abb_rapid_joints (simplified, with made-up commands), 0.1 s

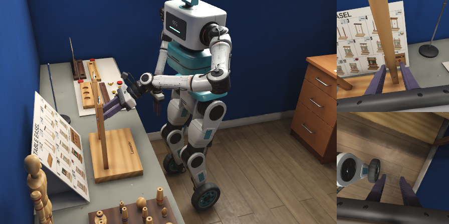R joints -30 41 -36 83 -164 36 -141, 70 -340 486, 0 0 -100, 0 -100 0, 42. L joints 70 57 -87 107 -155 43 -114, 634 224 951, 81 -18 -56, -22 -98 0, 42. Torso joints 392. Base. Camera 954 1382 1728, -42 -73 -54, -88 48 3
T_ROB_R: MoveAbsJ [-30.1,41.1,-36.3,83.2,-163.7,35.7,-141.4], v10, fine, tool0;
T_ROB_R: g_MoveTo 42.4;
T_ROB_L: MoveAbsJ [69.9,56.6,-87.4,107.0,-155.1,42.7,-114.1], v10, fine, tool0;
T_ROB_L: g_MoveTo 42.1;
Set_torso [392.4];
Set_base [0.0,0.0,0.0];

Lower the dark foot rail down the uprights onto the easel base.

T_ROB_R: MoveAbsJ [-30.1,41.1,-36.3,83.1,-163.7,35.6,-141.5], v10, fine, tool0;
T_ROB_L: MoveAbsJ [70.0,57.9,-87.2,109.0,-155.0,43.4,-114.0], v80, fine, tool0;
